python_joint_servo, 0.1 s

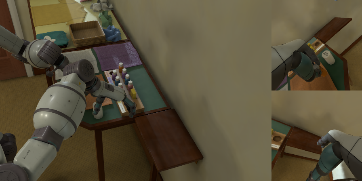R joints 69 69 -51 132 43 -87 72, 599 -310 233, 0 0 -100, 96 -28 0, 119, tips 21 -14 152, 30 130 154, 6 130 155. L joints 49 23 -54 132 9 -100 49, 521 -43 128, 4 -1 -100, -97 22 -4, 13, tips 21 -40 152, 30 -73 154, 6 -75 154. Torso joints 490. Base. Camera 379 -1128 1134, 26 68 -68, 94 -33 3
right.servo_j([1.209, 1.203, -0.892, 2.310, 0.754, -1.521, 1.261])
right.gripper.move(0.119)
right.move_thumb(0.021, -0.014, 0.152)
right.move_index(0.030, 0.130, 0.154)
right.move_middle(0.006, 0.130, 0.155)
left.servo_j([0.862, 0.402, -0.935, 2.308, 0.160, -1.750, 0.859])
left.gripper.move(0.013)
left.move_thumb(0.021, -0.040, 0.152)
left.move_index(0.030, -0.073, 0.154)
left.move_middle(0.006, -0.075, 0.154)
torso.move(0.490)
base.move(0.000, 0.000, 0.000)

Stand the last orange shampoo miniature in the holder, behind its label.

left.servo_j([0.863, 0.461, -0.879, 2.300, 0.214, -1.708, 0.844])
left.gripper.move(0.000)
left.move_thumb(0.023, -0.045, 0.151)
left.move_index(0.029, -0.068, 0.153)
left.move_middle(0.006, -0.074, 0.153)
